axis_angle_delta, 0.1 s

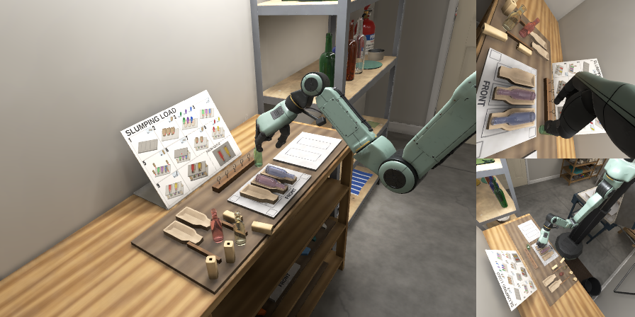R 673 -115 149, 31 -28 -91, 69 72 1, 28, tips 19 24 149, 20 89 150, 8 52 89, -14 48 80. Base. Camera 219 786 697, 47 -73 -50, -86 -49 -10

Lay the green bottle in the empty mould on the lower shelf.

position: 0.7 -1.8 0.4; rotation: 0.52 0.39 -0.76 15.2; gripper: 2.8; thumb: 0.0 0.0 0.0; index: 0.0 0.0 0.0; middle: 0.0 0.0 0.0; ring: 0.0 0.0 0.0
base: 0.0 0.0 0.0
